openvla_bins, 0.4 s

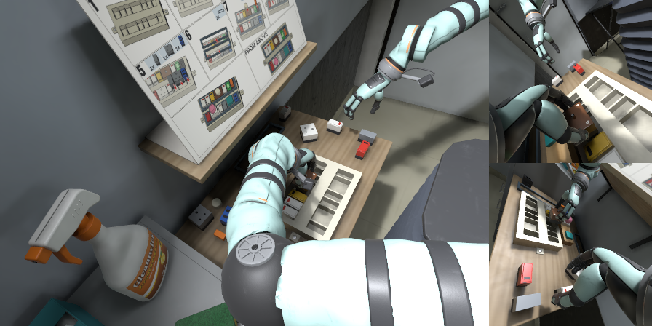R 333 -142 749, 13 60 79, -97 23 -1, 50, tips 13 8 105, 17 71 105, 4 71 106. L 159 34 685, 24 64 73, -56 71 -44, 43, tips 13 -10 105, 18 -65 105, 3 -65 105. Base. Camera 671, -14 -60 -79

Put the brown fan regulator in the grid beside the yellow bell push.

128 128 128 128 128 128 160 128 128 128 128 128 128 128 128 128 129 132 135 115 144 118 89 128 128 128 128 128 128 128 128 128 128 128 128
